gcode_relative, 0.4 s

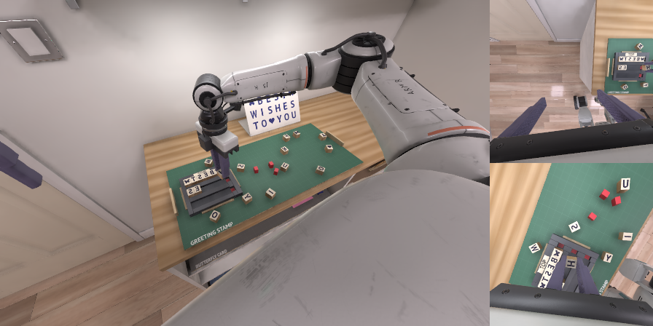R 460 -185 77, -1 0 -100, -99 -13 1, 25. L 440 199 297, 0 0 -100, 0 -100 0, 128. Base. Camera 135 -46 492, 55 -39 -74, -58 -82 0

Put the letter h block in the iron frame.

T1 G91 G1 X5.4 Y58.9 Z-6.5 A-0.1 B-0.3 C-14.2 S21.2
